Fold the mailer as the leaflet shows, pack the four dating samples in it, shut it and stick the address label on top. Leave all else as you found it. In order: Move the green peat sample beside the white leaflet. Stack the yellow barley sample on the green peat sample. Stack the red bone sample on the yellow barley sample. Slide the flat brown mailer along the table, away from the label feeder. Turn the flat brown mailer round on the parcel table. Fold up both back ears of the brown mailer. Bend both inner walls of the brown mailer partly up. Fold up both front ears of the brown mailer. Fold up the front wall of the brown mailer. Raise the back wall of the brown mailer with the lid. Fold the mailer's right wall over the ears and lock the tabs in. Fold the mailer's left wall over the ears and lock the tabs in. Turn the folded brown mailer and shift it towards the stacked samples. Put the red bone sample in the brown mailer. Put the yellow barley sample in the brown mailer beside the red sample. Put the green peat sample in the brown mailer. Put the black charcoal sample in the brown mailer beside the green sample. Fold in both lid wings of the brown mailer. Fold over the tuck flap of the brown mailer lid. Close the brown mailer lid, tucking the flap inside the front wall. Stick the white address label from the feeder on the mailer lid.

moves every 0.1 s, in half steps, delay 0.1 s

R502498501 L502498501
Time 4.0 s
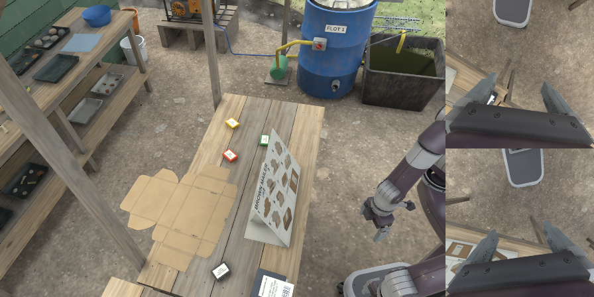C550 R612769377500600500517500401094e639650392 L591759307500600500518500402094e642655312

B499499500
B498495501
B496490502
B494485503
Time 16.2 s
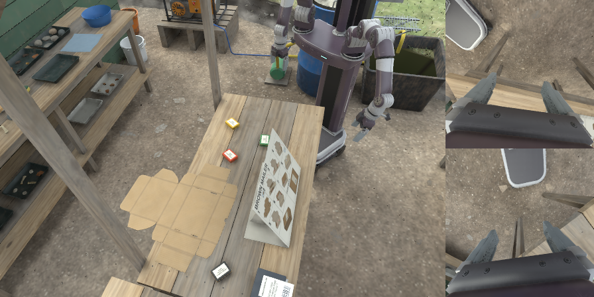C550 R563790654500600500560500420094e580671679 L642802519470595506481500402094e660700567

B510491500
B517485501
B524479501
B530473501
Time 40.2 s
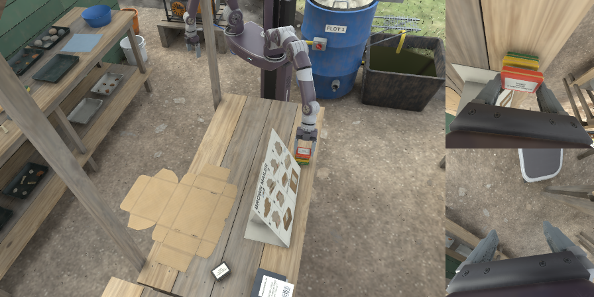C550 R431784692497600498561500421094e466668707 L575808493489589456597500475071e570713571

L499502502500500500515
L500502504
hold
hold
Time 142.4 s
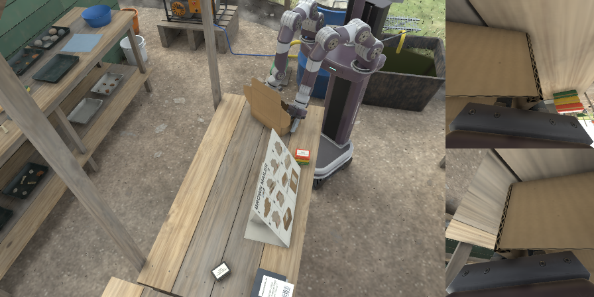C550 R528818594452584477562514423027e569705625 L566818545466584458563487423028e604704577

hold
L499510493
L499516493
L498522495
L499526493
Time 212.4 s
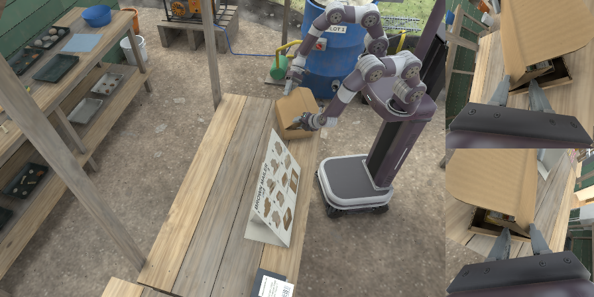C550 R569795588468567433434433466040e622698625 L573796537458567561570567476040e629697510

R499488527 L502514501
R498472549 L504514502498500499500
R504444550500500496500 L503512504
R509416537500502488520
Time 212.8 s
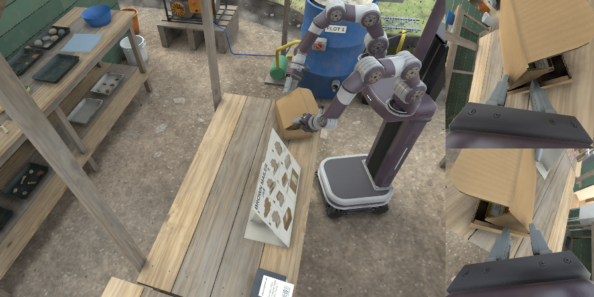C550 R569792593467567433434433466039e623696628 L573797536458567561570567476045e629698509

R514400519501506478500
R520402502504510472500
R530420471505512471500
R541448442505512471500
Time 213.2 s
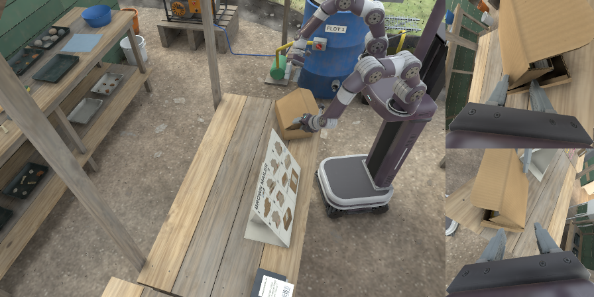C550 R572773598474571435424443468059e632681628 L573798536458567561570567475044e629699509

R545476422505514471500
R546498411506518472500
R545514406507520474500
R544522408508522477500
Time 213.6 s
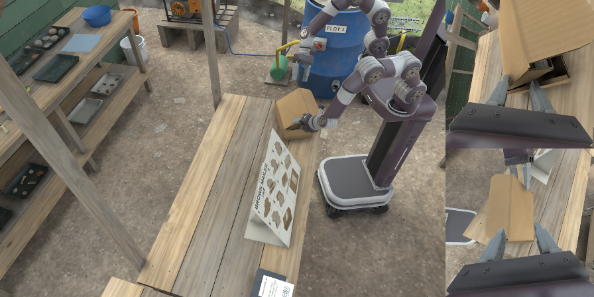C550 R582767582483579441411462476059e640673618 L573798536458567561570567475044e629699509

R536536413506522481500
R529546422503520486500
R522548435502512492500
R515538451
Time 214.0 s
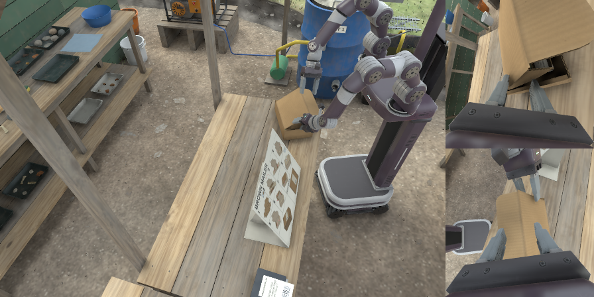C550 R590774563485584448403476489059e641674607 L573798536458567561570567475044e629698509

R509520475498502499500
R504506493
hold
hold
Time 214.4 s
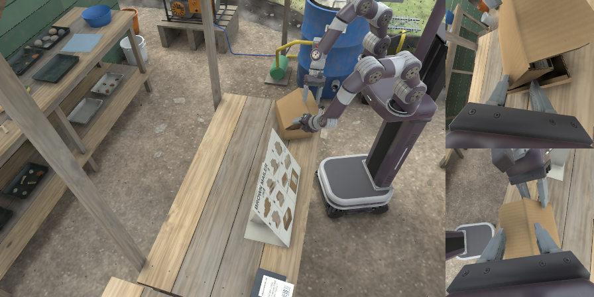C550 R592779556485584448403478491059e639677603 L573798536458567561570567475044e629698509

R489520499
R481540497
R475544495
R470538497
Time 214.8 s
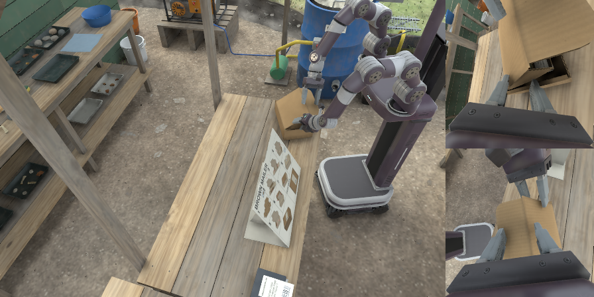C550 R591783555486584448403478491060e636680602 L573798536458567561570567475044e629698509

R464534499
R462530499
R473528499
R488526500501500503500
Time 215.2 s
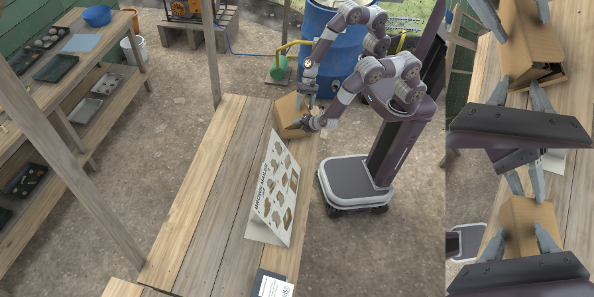C550 R584791555486584448403478491060e629687600 L573798536458567561570566475044e629699509

R499528502
R504530502
R501530503
R497530501501500494490
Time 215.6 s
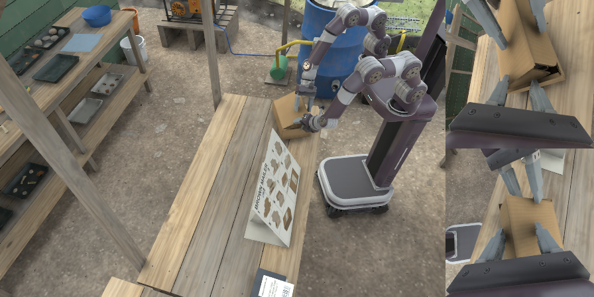C550 R583793554483584448404475491062e628689600 L574798536458567561570567475044e628699509

R495528502501500494490
R495528502503500495490
R497530501504500493490
hold
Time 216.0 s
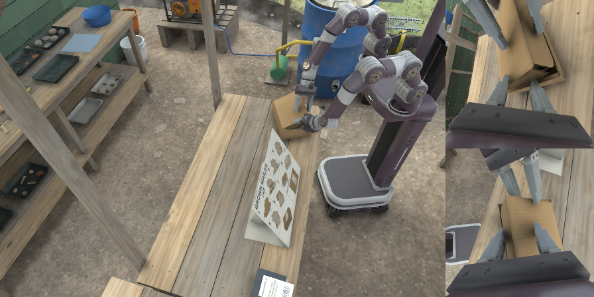C550 R582793554483583447404475491058e628690600 L574798536458567561570567475044e628699509

hold
hold
hold
hold
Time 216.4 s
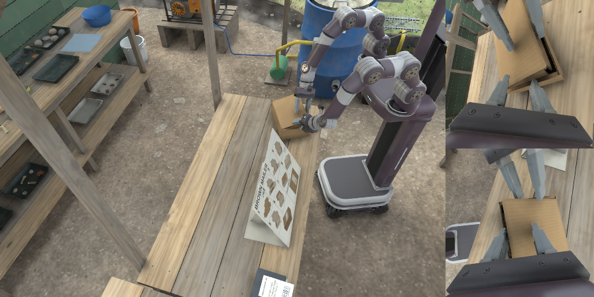C550 R582796555485584449403477491050e626691599 L573799536458567561571566475044e628699509

hold
R499500502500500500500 L499500502
hold
hold
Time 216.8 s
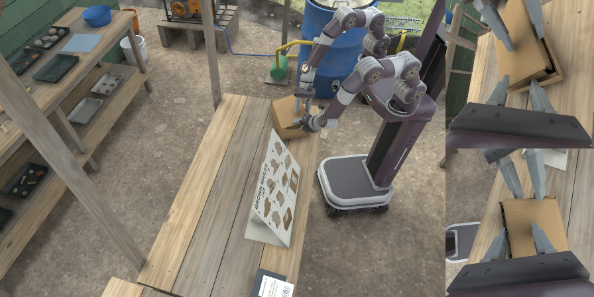C550 R582796555485585449403477490050e626691599 L573798536458567561571566475044e629699509

hold
hold
R502502501
R502504501498502499500
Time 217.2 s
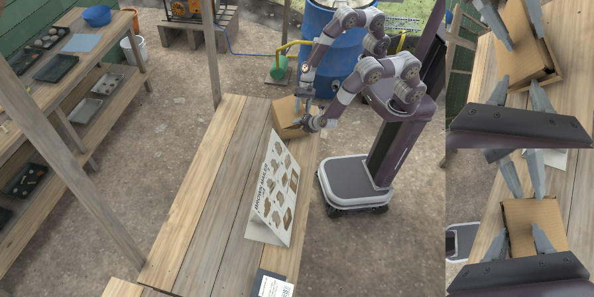C550 R582796555485585449403477490050e626691599 L573798536458567561570566475044e629699509

hold
hold
R500502500
hold
R502502501499500497514 L499498497
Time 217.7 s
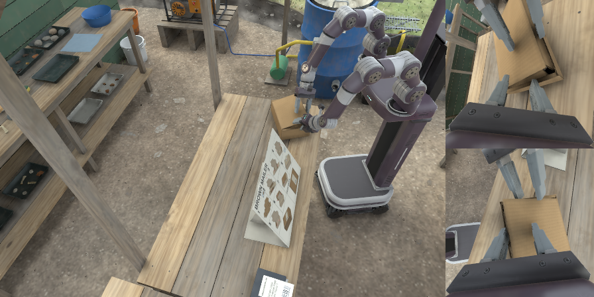C550 R582796555485584448403477491050e626691599 L573798536458567561570566475044e629699509

R508506507499496493500 L504486468
R517510514501492487519 L509468439
R526508514502494483500 L511444426
R531506510503498481514 L510426432
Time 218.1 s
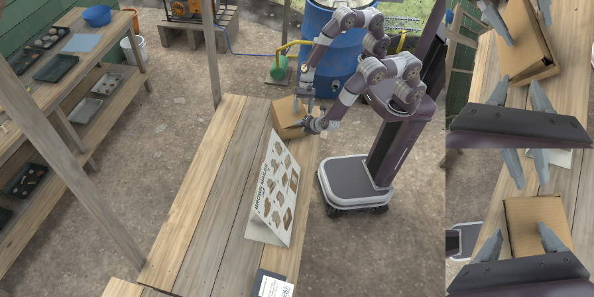C550 R584797556491585448402482488074e625692600 L574795529458567561570567475045e631696505

R530516507503500486500 L507424458
R525528505501500494505 L504434484
R519536503 L501460498
R510536503 L499486502
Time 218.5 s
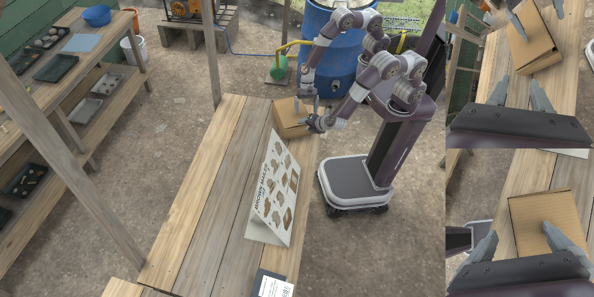C550 R589801557499586449401491487094e623693600 L576780519458567561570567475045e638687502

R504524502
R505512503
R503480506501500494500
R502442513
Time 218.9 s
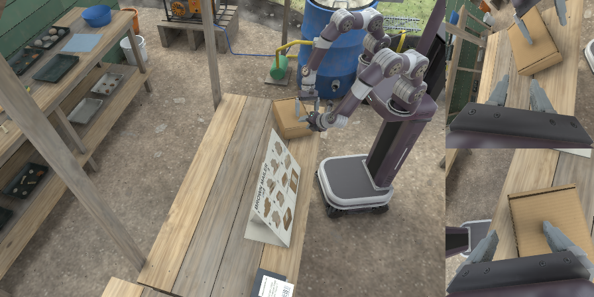C550 R590803557497586449402489487094e623695599 L576778519458567561570567475045e639686502

R498406529497500496500
R499390547494498499500
R497392560
R496406562501500498500
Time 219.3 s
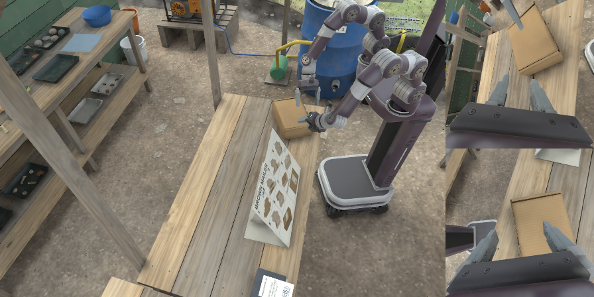C550 R590787563499585447401490487093e630683605 L575779519458567561571566475045e639686502

R493422553505500498500
R494442540505500498500
R497466526
hold
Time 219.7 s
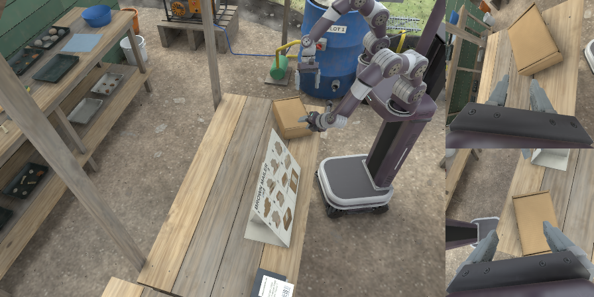C550 R589770573499586449401491487093e638673612 L575779519458567561570566475045e639686502

hold
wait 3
L499500502
hold
hold
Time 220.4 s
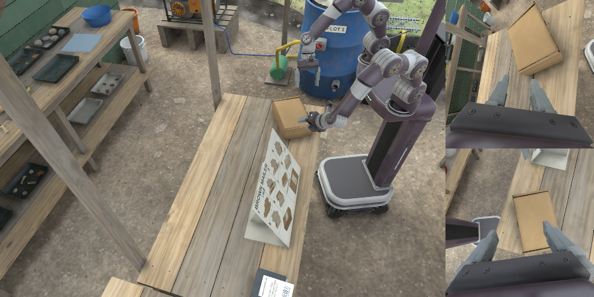C550 R589768575499586449401491487093e639673613 L575779519458567561570566475045e639686502

hold
B501504500
B503510499
B505518499
L500500496 B507525499
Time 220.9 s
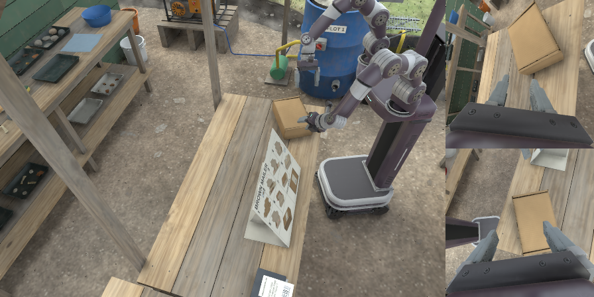C550 R589768573499586449401491487093e639673611 L574779517458568561570566475045e638686500

R502498492 B509532499
B511539498
B513545497
B514550497
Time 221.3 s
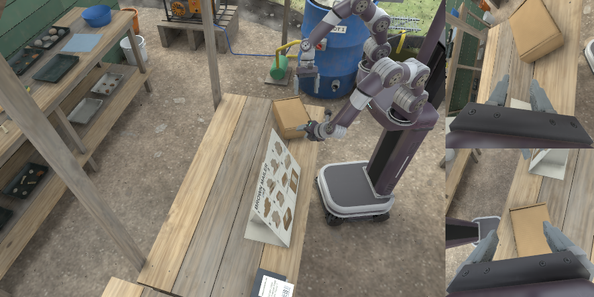C550 R585768558499586449401491487093e636673598 L571779502459567561570566474045e635686487

B515555497
B516560497
B517562496
B519566496
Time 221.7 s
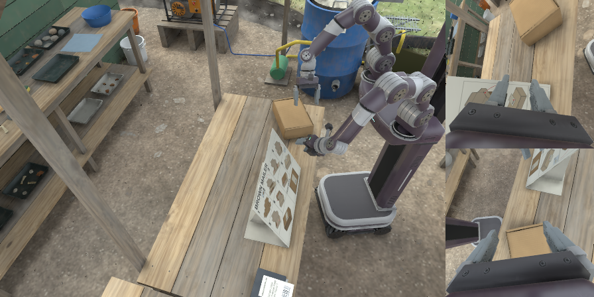C550 R581768535498586449401491489093e631673574 L566778480459567561570566474045e629686463

B519568495
B519569495
B519568496
B519569496
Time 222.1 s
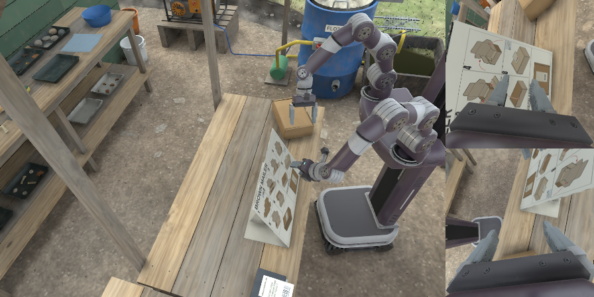C550 R573769505498586449401492490093e625673546 L557779450460567562570566473045e621686435

B519568495
B519566496
B518564496
B517560496
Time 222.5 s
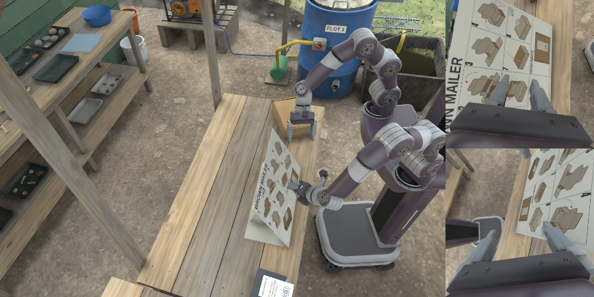C550 R566769477497586449401492491093e619673517 L550779422461567563569566472045e613686406

B516556496
B514551497
B512546497
B511540498
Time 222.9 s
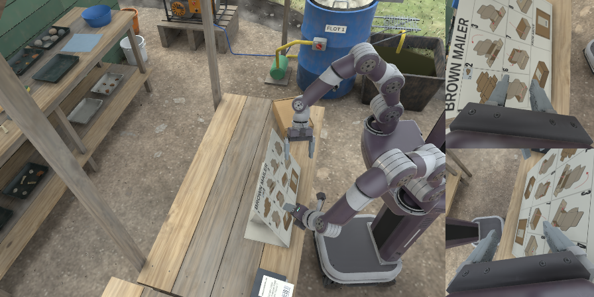C550 R560768455497586449401491492093e613672493 L543779400462567563569566471045e607686382

B510534498
B508527498
B505520498
B503512499
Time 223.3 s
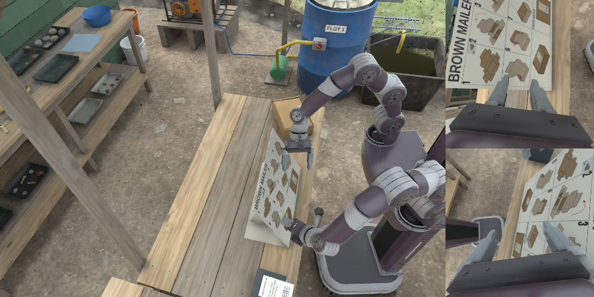C550 R556769441496586449401492493093e609672478 L539779386462567564569566471045e602686367

B501505500
hold
hold
hold
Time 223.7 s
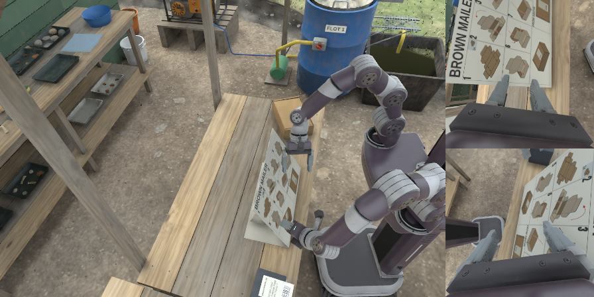C550 R556768440496586449401491493093e609672475 L539779385462567563569566471045e601686364

hold
L498476474472498501496
L497448448443496503500
L495426431433490509500
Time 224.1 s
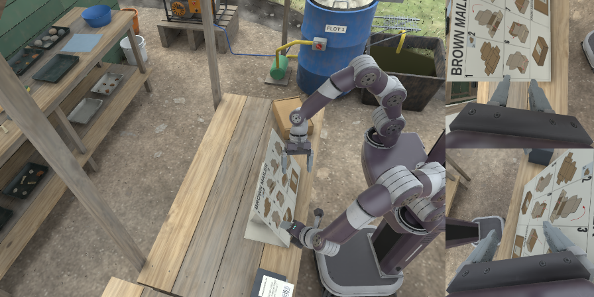C550 R556769439496586449401492493093e609673474 L538776381461575553569562463041e603683365

L492414418431482517500
L494412408434476525500
L505416400437474532500
L525428395439472533500
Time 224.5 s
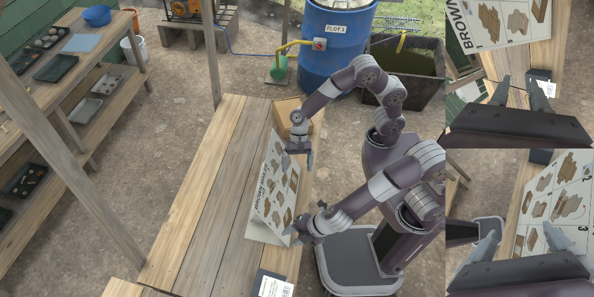C550 R556768440496586449401492493093e609672474 L537759363445583508567550445041e619669374

L544440394437472532500
L560458394434472528500
L568478396439472524500
L557518417468482526500
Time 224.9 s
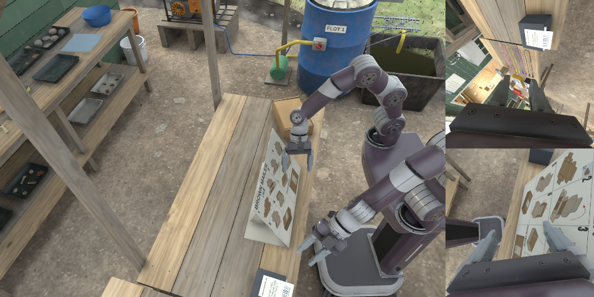C550 R556768440496586449401491493093e608673474 L546748340431562462569539439041e633664378

L540556444496494528500e468534462
L522586469526506532500e439544432
L506610494555514537500e424564397
L499618511578520541500
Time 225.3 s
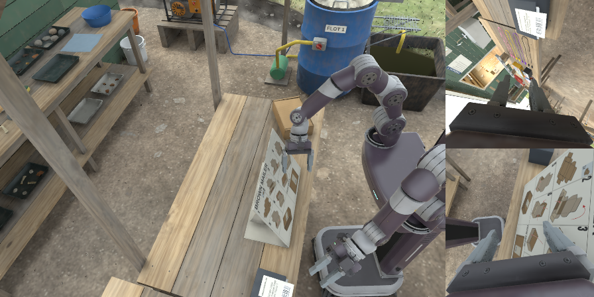C550 R556768440496586449401491493093e608673474 L553761330420547463560556443041e627670370

L499608515596524541500
L502586513587522529500
L504566509552514513500
L503540506523506504500
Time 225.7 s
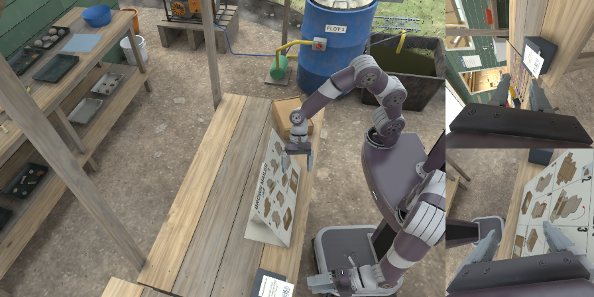C550 R556768439496586449401491493093e609673475 L552783332408538503537591483041e615691342

L503516506
hold
hold
hold
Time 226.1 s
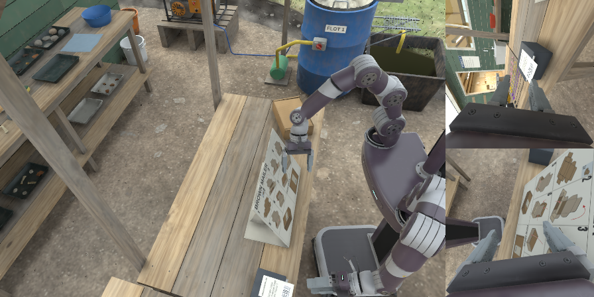C550 R556768440496586449401491493093e609673475 L552787333407537506536592487041e613698337

hold
hold
L502494501
hold
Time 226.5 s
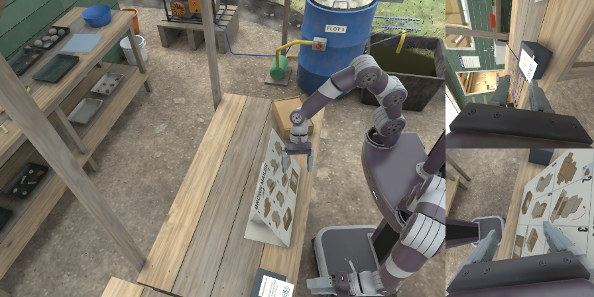C550 R556768440496586449401491493093e609673474 L552787332407537506536592487041e613698337

hold
hold
L494520494508508511500
L484544487514518524500
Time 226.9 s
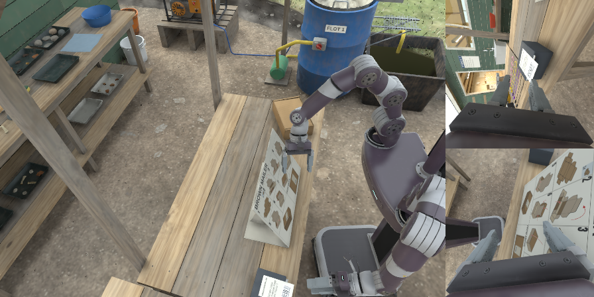C550 R556768440496586449401491493093e609673474 L552787332407536507535593488041e613697337

L476562482516522529500
L468568483514522528500
L457554495512520527500
L447530510512516525500
